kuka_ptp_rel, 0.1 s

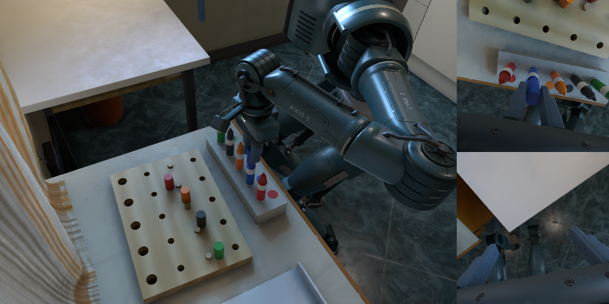R joints 108 51 -90 119 -73 97 -111, 372 -187 222, 0 0 -100, 0 -100 0, 110. L joints 98 90 -89 139 97 -96 71, 280 324 148, -1 0 -100, 36 -93 0, 20. Torso joints 247. Base. Camera 375 849 727, -6 -67 -74, -100 7 1

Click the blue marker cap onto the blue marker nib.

L: PTP_REL {A1 -0.67, A2 0.10, A3 -0.50, A4 0.08, A5 -0.89, A6 0.76, A7 -0.08}
L: GRIP(9.6)
